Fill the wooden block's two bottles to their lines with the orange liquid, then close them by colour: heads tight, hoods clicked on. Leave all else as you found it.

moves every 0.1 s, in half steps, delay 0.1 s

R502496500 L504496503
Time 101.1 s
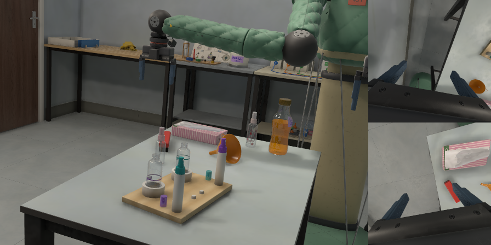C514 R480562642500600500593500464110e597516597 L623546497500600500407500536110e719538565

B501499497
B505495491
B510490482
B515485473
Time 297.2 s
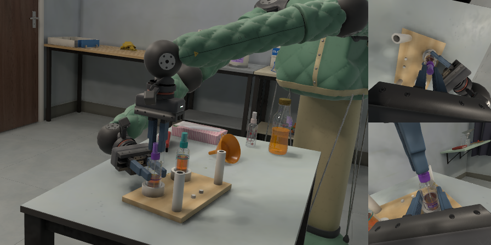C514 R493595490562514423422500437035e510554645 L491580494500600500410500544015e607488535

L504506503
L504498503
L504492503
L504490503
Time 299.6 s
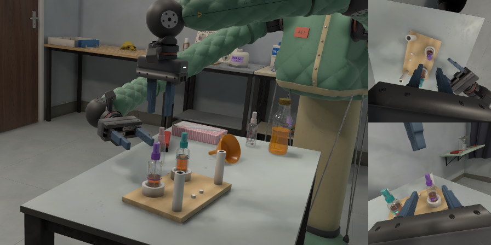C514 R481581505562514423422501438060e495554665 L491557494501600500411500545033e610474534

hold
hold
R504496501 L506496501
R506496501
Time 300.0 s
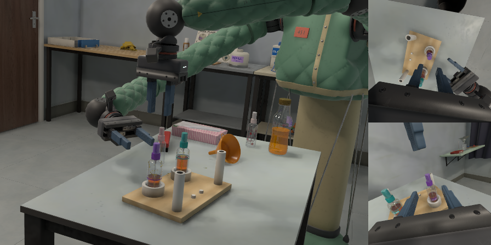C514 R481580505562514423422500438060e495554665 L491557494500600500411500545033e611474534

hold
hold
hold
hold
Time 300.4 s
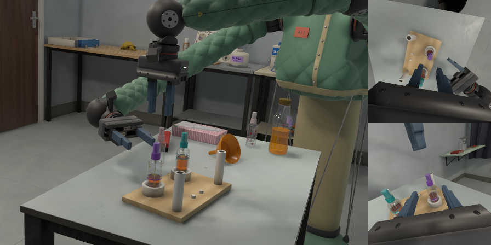C514 R481580505562514423422500438060e494554665 L491557494500600500411500545033e611474533

hold
hold
hold
hold
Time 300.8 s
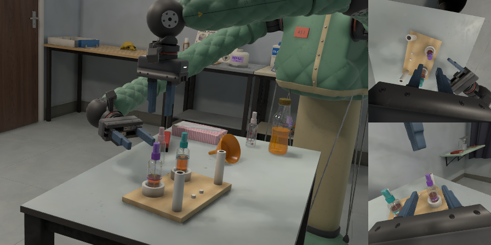C514 R481580505562514423422500438060e494554665 L491557494500600500411500545033e611474533

hold
hold
hold
hold
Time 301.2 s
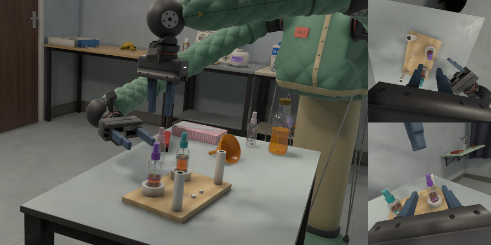C514 R481580505562514423422500438060e494554665 L491557494500600500411500545033e611474533

hold
hold
hold
hold
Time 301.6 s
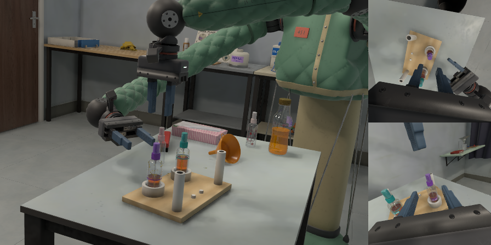C514 R481580505562514423422500438060e495554665 L491557494500600500411500545033e611474533

done
